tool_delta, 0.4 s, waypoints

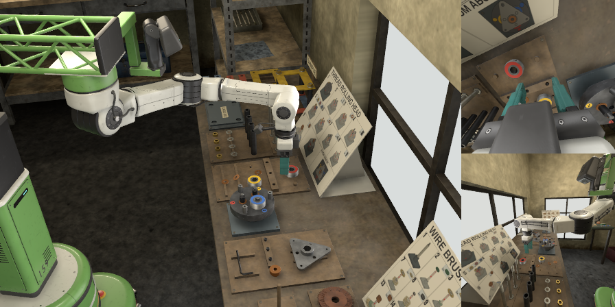R 125 1073 1423, -1 100 0, -8 0 -100, 55. Base. Camera 1962, -3 58 81, 100 5 0

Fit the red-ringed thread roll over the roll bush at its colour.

R524448532501501477500 B500500500
